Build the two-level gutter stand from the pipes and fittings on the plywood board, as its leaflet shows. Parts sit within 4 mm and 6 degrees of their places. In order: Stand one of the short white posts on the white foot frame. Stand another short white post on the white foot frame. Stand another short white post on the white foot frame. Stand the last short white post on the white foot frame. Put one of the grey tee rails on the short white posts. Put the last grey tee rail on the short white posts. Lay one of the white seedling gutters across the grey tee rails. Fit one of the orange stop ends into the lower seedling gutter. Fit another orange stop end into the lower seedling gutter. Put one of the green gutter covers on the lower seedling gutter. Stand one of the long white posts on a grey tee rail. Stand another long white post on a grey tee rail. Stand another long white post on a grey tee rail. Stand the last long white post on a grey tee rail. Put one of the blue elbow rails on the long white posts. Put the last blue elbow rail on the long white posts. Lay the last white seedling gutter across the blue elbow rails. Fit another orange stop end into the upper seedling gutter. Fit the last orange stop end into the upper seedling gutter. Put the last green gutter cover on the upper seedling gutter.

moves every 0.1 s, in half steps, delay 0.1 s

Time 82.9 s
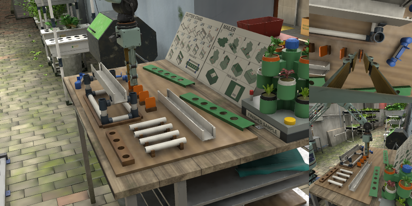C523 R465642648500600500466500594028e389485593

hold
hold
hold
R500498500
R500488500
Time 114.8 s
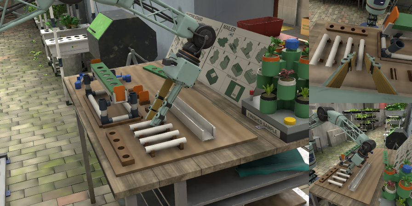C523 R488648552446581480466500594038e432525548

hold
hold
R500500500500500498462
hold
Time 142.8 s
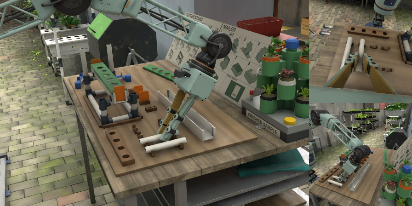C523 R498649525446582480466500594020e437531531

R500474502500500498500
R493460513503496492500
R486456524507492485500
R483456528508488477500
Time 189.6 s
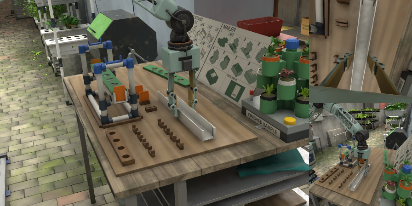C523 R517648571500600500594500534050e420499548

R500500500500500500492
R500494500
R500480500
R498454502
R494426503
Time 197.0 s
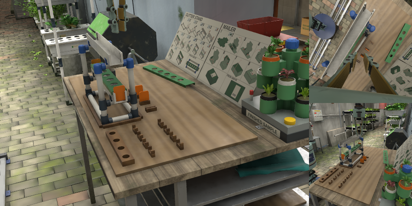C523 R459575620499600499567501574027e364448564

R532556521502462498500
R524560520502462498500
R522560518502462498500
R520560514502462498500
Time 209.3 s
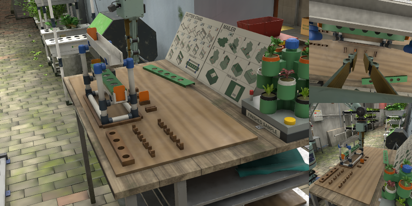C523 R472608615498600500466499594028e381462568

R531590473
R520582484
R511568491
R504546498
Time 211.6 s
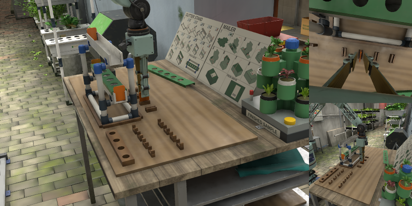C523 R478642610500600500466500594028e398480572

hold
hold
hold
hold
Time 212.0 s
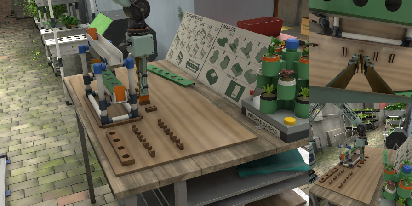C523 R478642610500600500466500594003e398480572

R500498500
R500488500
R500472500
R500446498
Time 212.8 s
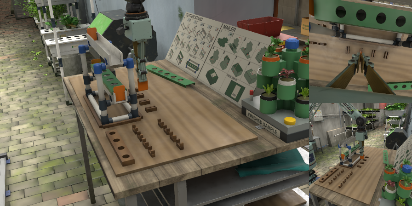C523 R478623609501600500466500594003e391471568

R492390483
R490392477
R487394471
R484396463
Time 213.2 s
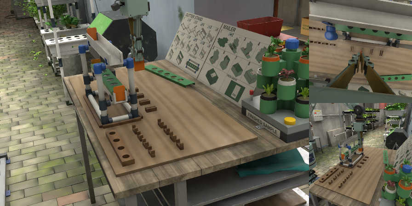C523 R476600605501600500466500594003e382460562

R482398458
R477402450
R474408444
R469414437
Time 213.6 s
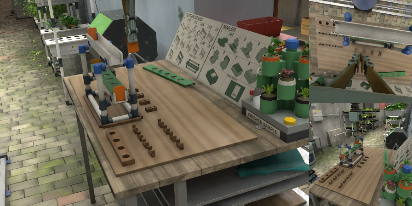C523 R472578595501600501466500594003e372450554

R466422429
R463434419
R461446414
R461468414
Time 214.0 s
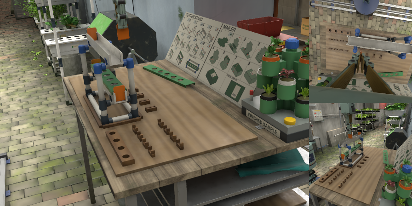C523 R464563580501600501466500594003e360440544

R463490419
R474518442
R484538465
R493540487
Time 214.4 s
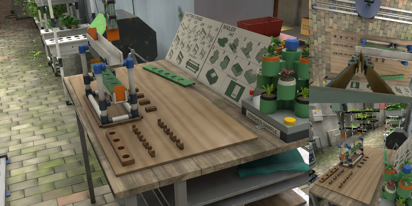C523 R458562566500600501466499594003e352434535

R498528496
R500512498
hold
R500500500
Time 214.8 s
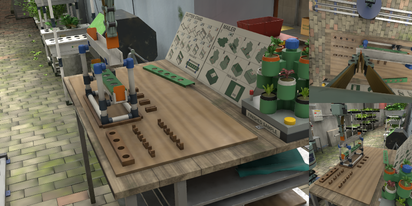C523 R457567564500600500466500594003e353435536

hold
hold
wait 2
R500500498
R501502492
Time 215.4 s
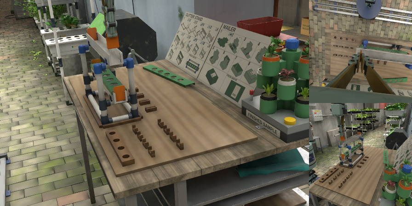C523 R457567565500600500466500594003e353435536

R503502490
R505502489
R505502489
R503502488
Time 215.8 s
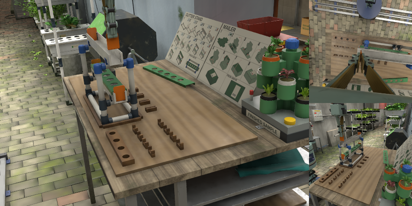C523 R458567562500600500466500594003e354435535

R503504490
R502506496
R502510498
R500510500
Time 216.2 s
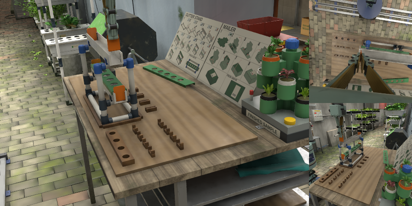C523 R459569561500600500466500594003e354436534

R500510500
R500510500
R500510500
R500510500
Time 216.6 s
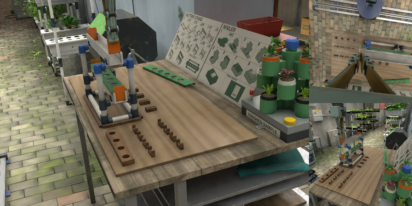C523 R459571561500600500466500594003e355436535

R500510500
R500512500
R500512500
R500510500
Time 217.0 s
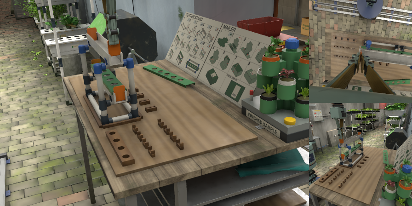C523 R459573561500600500466500594003e356436535

R500510500
R500510500
R500512500
R500510500
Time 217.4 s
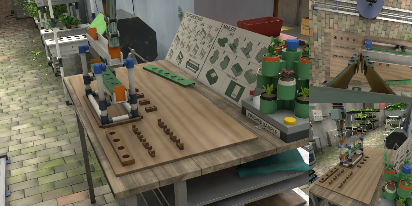C523 R459575561500600500466500594003e357437535

R500510500
R500510500
R500510500
R500510500
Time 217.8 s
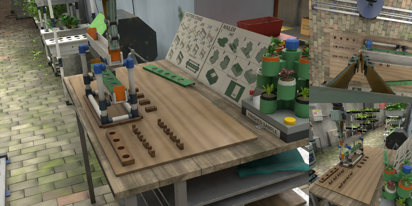C523 R459578561500600500466500594003e358437535

R500510500
R500508500
R500504500
hold
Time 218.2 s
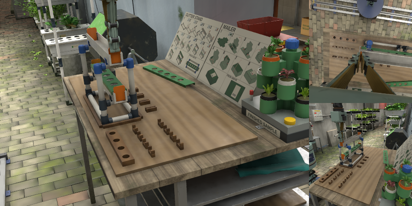C523 R459580561500600500466500594003e359438535

hold
R500500500500500500522
hold
hold
hold
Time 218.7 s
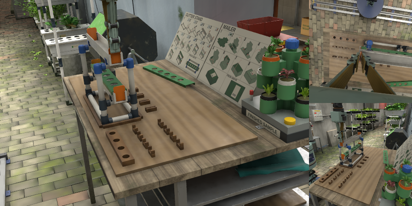C523 R459580561500600500466500594016e359438535

hold
hold
R500498500
R500486500
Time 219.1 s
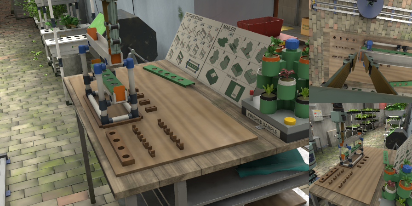C523 R459580561500600500466500594028e359438535

R500472502
R503456506
R512452517500502500500
R528468537500510500500
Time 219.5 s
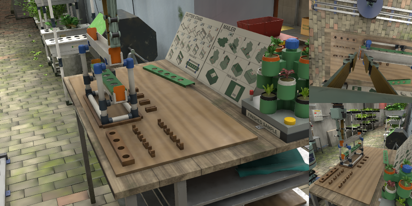C523 R459573561500600500466500594028e357437535

R542494560500518502540
R554522575500528502540
R559538580500534500540
R559548582500538498537
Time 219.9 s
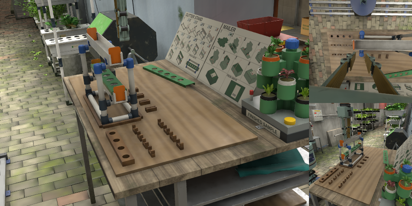C523 R468572574499600499481500598048e363441541

R559554582502538498500
R556558579502538498500
R556558577502538496500
R556562579502540496500
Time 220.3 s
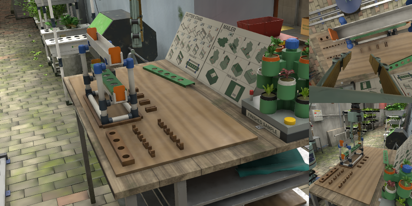C523 R480583591498600499509502600078e377453552

R554562577504540496500
R554564575504538496500
R554564573504538496500
R554566575502538496500
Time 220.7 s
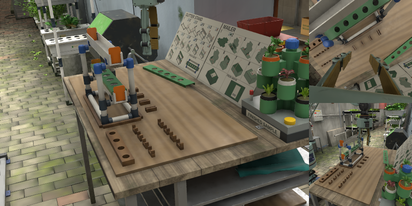C523 R491595607498600499537502593078e390467562

R554568573502538496500
R554570573504538496500
R552570573504538496500
R552572573502538496500
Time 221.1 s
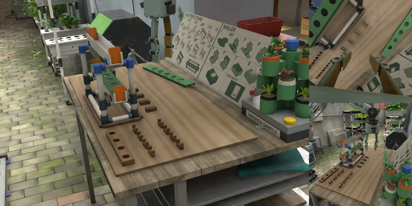C523 R502609622498600499561502579078e401485573

R552572571502538496500
R551572569504538496500
R547568563504534496500
R540562554502522496500
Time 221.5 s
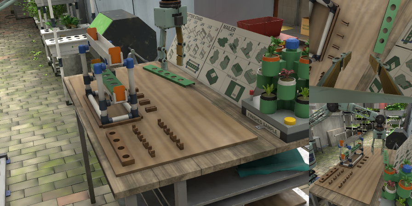C523 R512623637498600499581502559078e411507583

R532552541502512496500
R521536526
R512522515
R505512508
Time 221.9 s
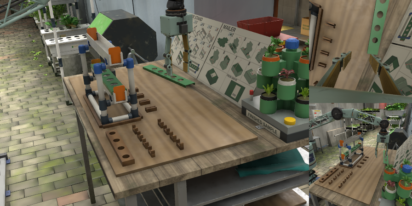C523 R518632645499600499585502552078e417525590

hold
hold
hold
B500504500
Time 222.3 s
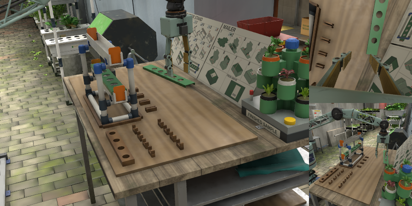C523 R518633645500600499585500553078e417526590

B500514500
B500527500
B500540500
B500550500
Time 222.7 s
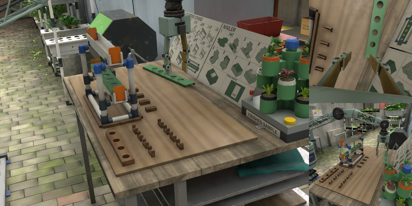C523 R515633652500600500585500553078e415525595

B500557500
B500559500
B500558500
B500553499
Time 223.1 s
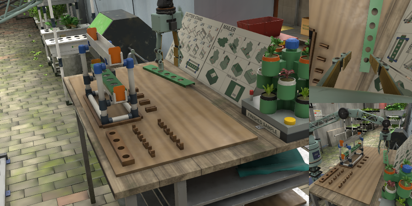C523 R507633675500600500585500553078e407525616

B500544499
B500533500
B500520500
hold
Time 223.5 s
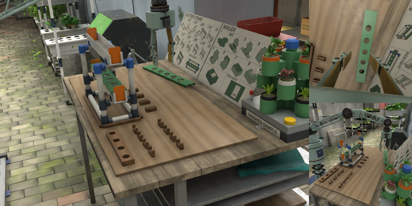C523 R501633691500600499585500553078e400525635

hold
hold
hold
hold
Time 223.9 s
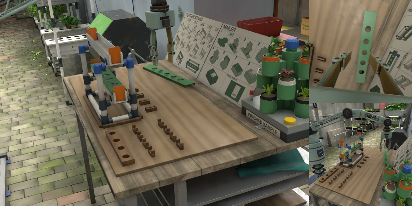C523 R501633691500600500585500552078e400525636

hold
hold
R504498502
R507498505
R513512511
